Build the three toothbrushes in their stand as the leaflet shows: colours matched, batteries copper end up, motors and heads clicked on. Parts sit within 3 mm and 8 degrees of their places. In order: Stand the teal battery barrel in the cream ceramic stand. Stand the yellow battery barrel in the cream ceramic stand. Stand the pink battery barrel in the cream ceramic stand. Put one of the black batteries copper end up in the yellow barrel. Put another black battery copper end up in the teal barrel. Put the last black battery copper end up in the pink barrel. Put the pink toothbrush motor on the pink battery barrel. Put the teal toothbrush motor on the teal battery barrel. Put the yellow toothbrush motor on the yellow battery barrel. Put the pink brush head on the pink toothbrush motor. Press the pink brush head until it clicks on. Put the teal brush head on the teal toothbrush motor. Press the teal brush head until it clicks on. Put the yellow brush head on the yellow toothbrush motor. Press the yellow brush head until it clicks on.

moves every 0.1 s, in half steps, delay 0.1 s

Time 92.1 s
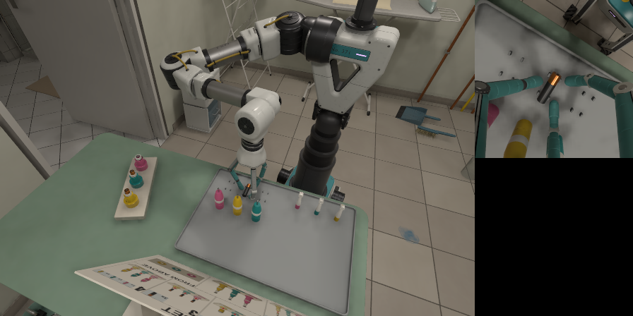C546 R511671380500600500593500464036t500475699i521512699m479512699e455604452

Rt500504500i496497500m504497500
Rt500504500
Rt500504500i496498500m504498500
Rt500504500i496498500m504498500
Rt500499500i496498500m504498500
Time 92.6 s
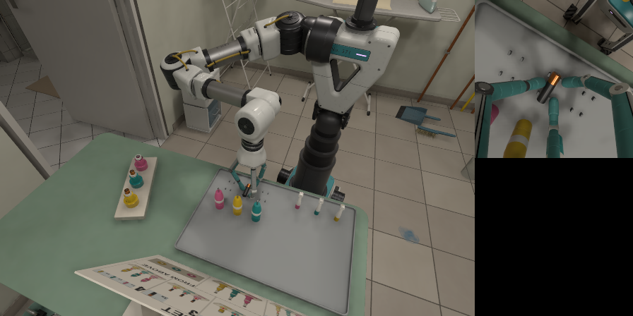C546 R511671380500600500593500464025t500480700i516509699m484509699e455604452

Rt500499500i496498500m504498500
Ri496497500m504498500
Ri496497500m504497500
Ri496497500m504497500
Ri495497500m504497500
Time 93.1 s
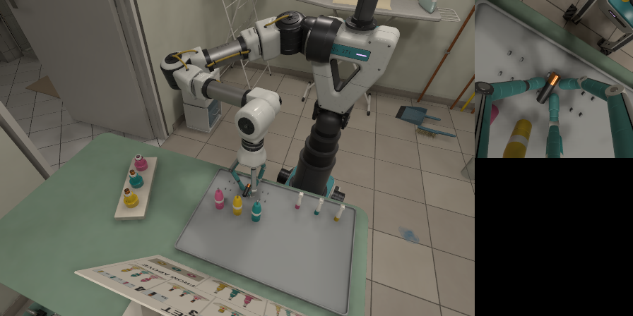C546 R512671380500600500593500464018t500479700i512507700m490506699e455604452

Rm504498500
Ri495497500m504498500
R500500500i494496499m505497500
Rm499500500
Ri495496500m499500500
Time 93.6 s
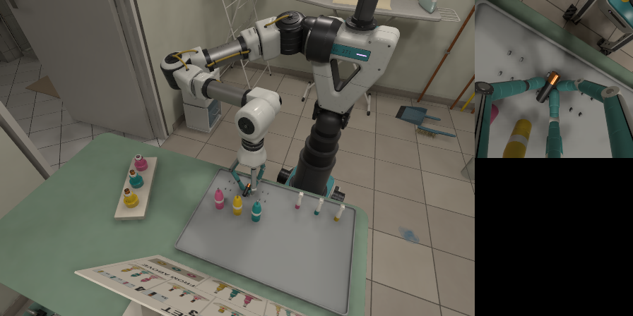C546 R512671380500600500593500464011t500479700i506505700m495504700e455604452

Ri496496500
Rt500505499i496497498m507495498
Rt500509497i491493495m513492495
Rt500513496i486491492m517490492
hold
Rt500510497i488492494m514492494
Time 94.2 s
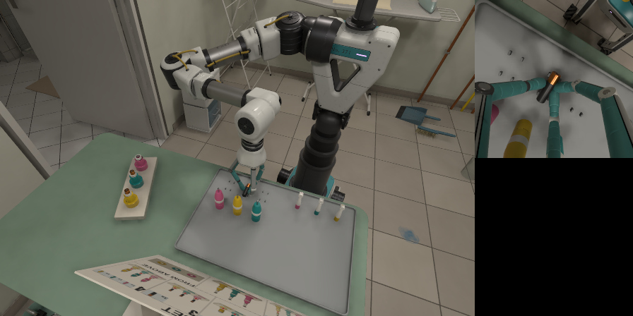C546 R511671380500600500593500464007t500481699i504503699m496503699e455604452

Rt500508498i491494496m511493495
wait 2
R501474502500496500500
R500452500498488501500
R495430496496476501500
R488422494492464503500
R474422490490454503500
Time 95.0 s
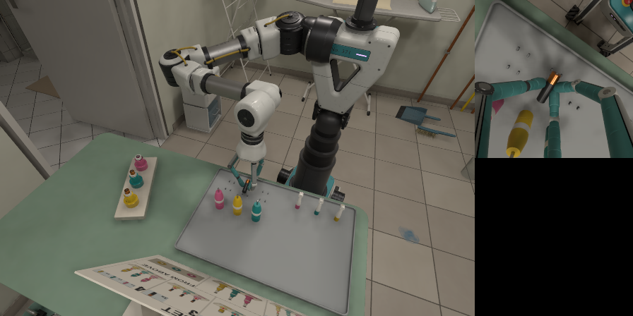C546 R510663380500600498597500474007t500481699i505503699m496503699e454599452

R463428488491450505500e486458531
R451436485491450505500e489460534
R442442484491450505500e488464543
R436450486491450507500
R430456489489450509500
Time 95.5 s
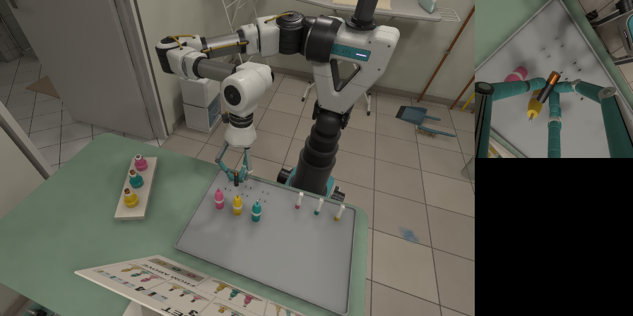C546 R500650376499600491600502509007t500481699i505503699m496503699e451592459

R427462491490450510500
R424466493489450511500
R422470497490450513500
R419474500491452515500
R418474503491452517500
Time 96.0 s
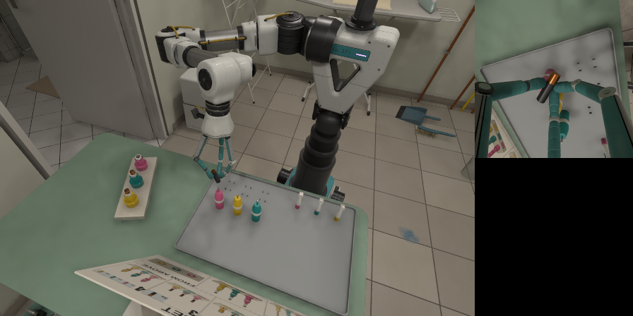C546 R484644374496598483590511542007t500481699i505503699m496503699e450589469

R418476506492452519500
R419478510492454522500
R420480512493454523500
R421482513495456526500
R422484517495458529500
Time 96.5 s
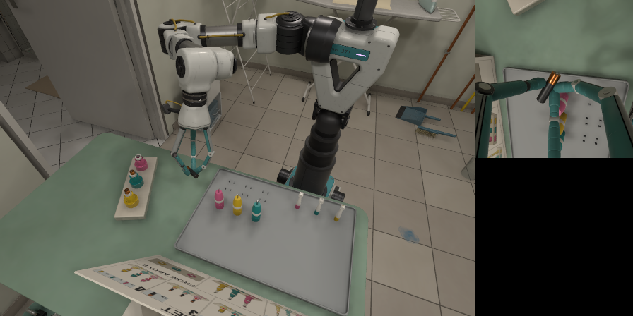C546 R467640375489596475570525567007t500481699i505503699m496503699e450587480

R425486518497458532500
R426486522497460535500
R430488524498464537500
R434490526500466538500
R438492528502468542500
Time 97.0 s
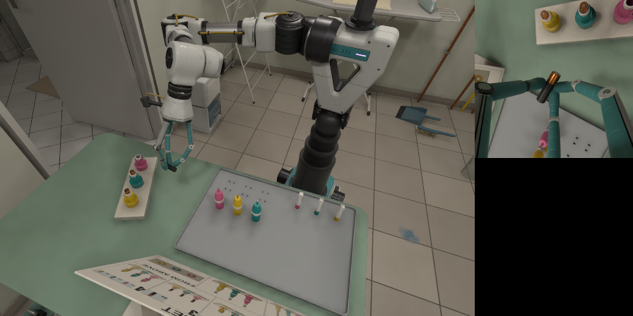C546 R450638379475591468541540582007t500481699i505503699m496503699e451587490

R441492528503470543500
R444492529504472545500
R448494531507474545500
R450496534508478547500
R453496534508480547500
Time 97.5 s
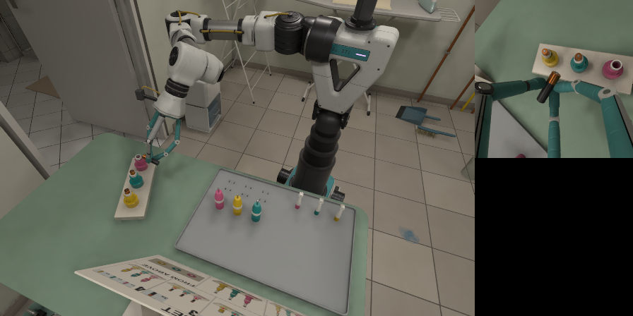C546 R437636384455582465511545589007t500481699i505503699m496503699e453587499

R457500536508482547500
R459500535510482548500
R463504537511484550500
R464506538511486550500
R468508540511488550500
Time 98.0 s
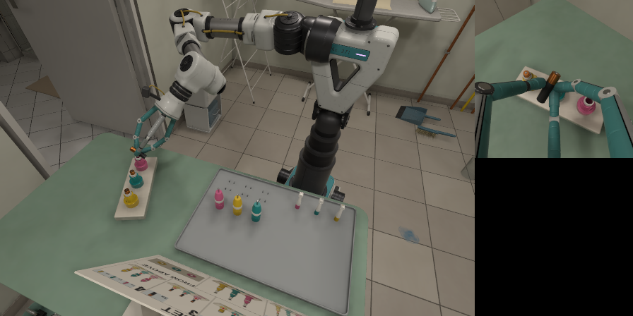C546 R426636391434565463486538591007t500481699i505503699m496503699e456588507

R470510543513490549500
R475514542514490550500
R478518543514492550500
R482524542514494550500
R488530540514496550500
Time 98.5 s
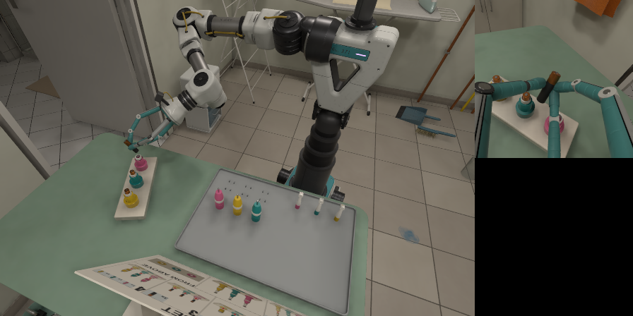C546 R419638400418543463470522593007t500481699i505503699m496503699e458589513

R494538535514498550500
R499544528515498549500
R500548520513498543500
R503546513510500533500e491528472
R503532508506500521500e494520477
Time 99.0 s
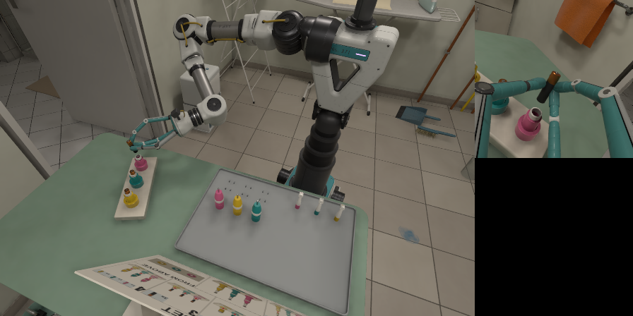C546 R417646406408519465465503594007t500481699i505503699m496503699e457595509

hold
R504504502
hold
hold
hold
R504502499499500498500
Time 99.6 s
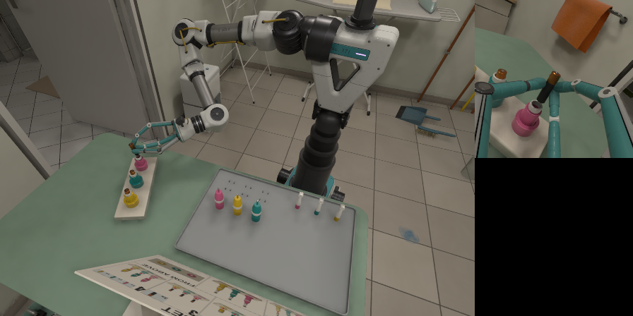C546 R417648406408516465465500594007t500481699i505503699m496503699e457597507

R506508501498500497500
R506512501
R504510499
R502506499
hold
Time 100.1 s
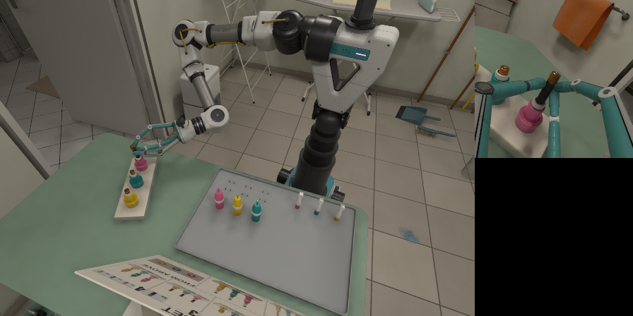C546 R418650406408517465465502594007t500481699i505503699m496503699e456598506

R497500500
R497500500498500501500
R503506500497500510500
R507510502494500518500
R510510503
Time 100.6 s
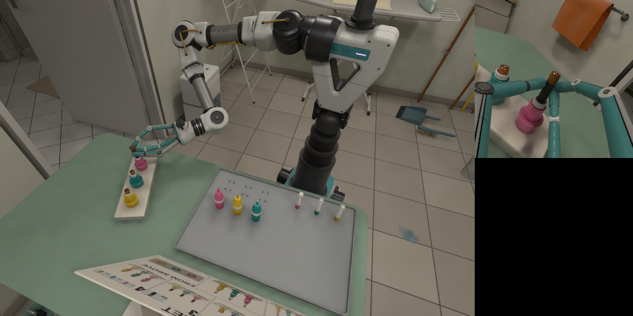C546 R417651406407512465465502594007t500481699i505503699m496503699e456599505

R507506502496500511500
hold
hold
hold
hold
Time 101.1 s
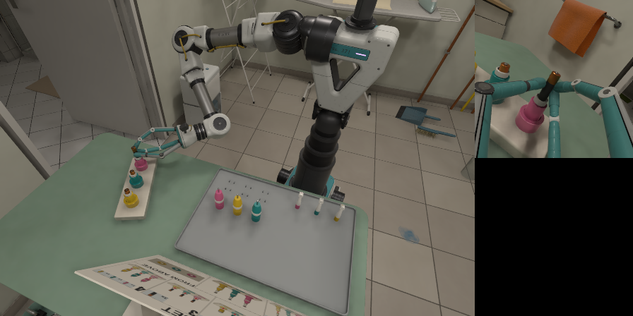C546 R418652406407508465465502594007t500481699i505503699m496503699e456601504

R504504499498500504500
R506510501498500507500t500506499i493495497m508495497
R506510501t500502499i497498499m503498499
Rt500499500i501500500m499500500
Ri501501500m499501500
Rt500499500i502501500m498501500
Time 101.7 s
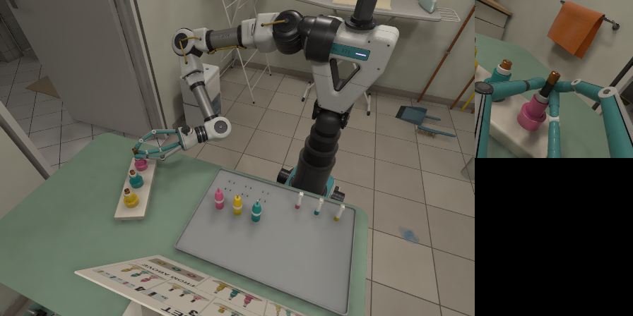C546 R418653406407505465465502594010t500479699i506504699m495504700e456603502

Rt500498500i502501500m498501500
Rt500494500i506503500m494503500
Rt500494500i511506500m488506500
Rt500497500
Rt500501500i506503500
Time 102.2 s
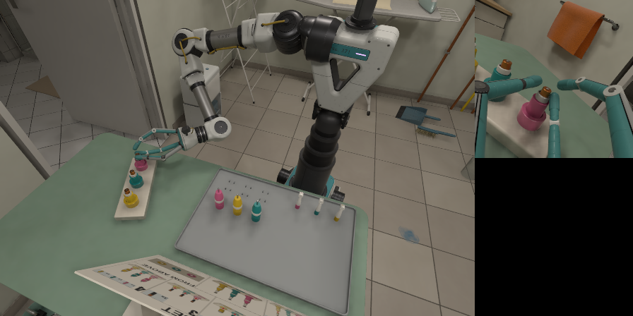C546 R418653406407505465465502594029t500473699i515509699m485509700e456603502

Rt500504500
Rt500504500
R502494503t500504500
R502492503
R501488504
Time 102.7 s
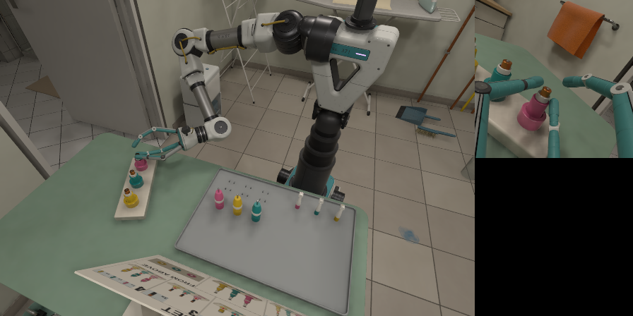C546 R418653406407505465465502594031t500478699i518511699m481511700e456603502

R501486504
R501486504
hold
R503492500
hold
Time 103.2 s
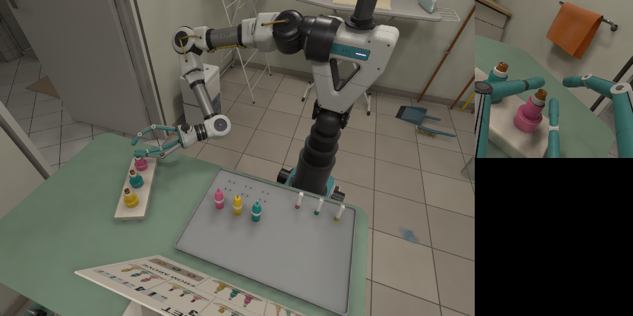C546 R418652407407505465465502594030t500478699i518511699m481511700e456602504

hold
hold
R502474499499498496500t500497500i503502500m497502500
R499452496499498488500t500493500i506504500m494504500
R496434485500498474500
R496434472502498463500
